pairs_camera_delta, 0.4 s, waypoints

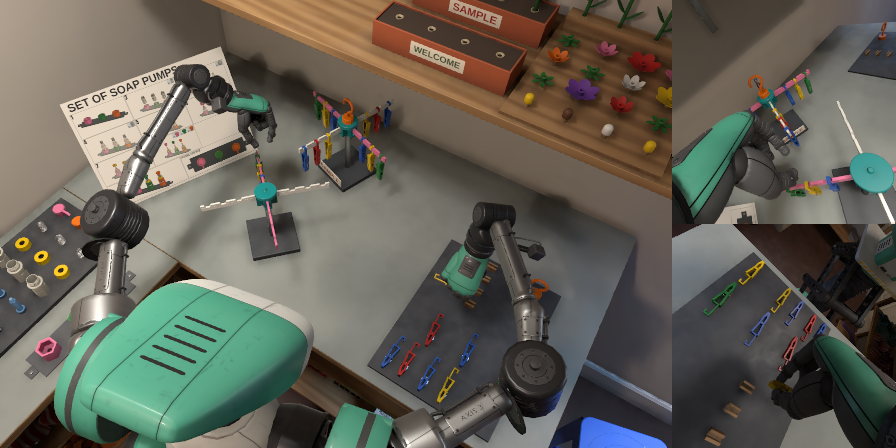R 285 144 1220, 12 34 93, -51 83 -24, 1, tips 15 35 124, 16 56 125, 7 45 63, -10 42 56, -22 42 51. L -170 -194 1285, 13 72 69, -88 40 -25, 10, tips 15 -29 124, 15 -64 126, 7 -44 74, -10 -40 66, -21 -39 60. Base. Camera 1181, 0 -58 -82

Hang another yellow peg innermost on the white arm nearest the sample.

R: position x=-84 y=-86 z=-21 rotation rx=+35.2 ry=+15.9 rz=+3.4 grip=-1 thumb thumb_x=+1 thumb_y=+11 thumb_z=-3 index index_x=+1 index_y=-11 index_z=-4 middle middle_x=+0 middle_y=+0 middle_z=+0 ring ring_x=-1 ring_y=+0 ring_z=+0 little little_x=+0 little_y=+0 little_z=+0 | L: position x=+44 y=-2 z=-60 rotation rx=-18.5 ry=-13.7 rz=-24.9 grip=+1 thumb thumb_x=+0 thumb_y=-1 thumb_z=+0 index index_x=+0 index_y=+1 index_z=+0 middle middle_x=+0 middle_y=+0 middle_z=+0 ring ring_x=+0 ring_y=+0 ring_z=+0 little little_x=+1 little_y=+0 little_z=+0 | base forward=+0 left=+0 turn_left=+0.0
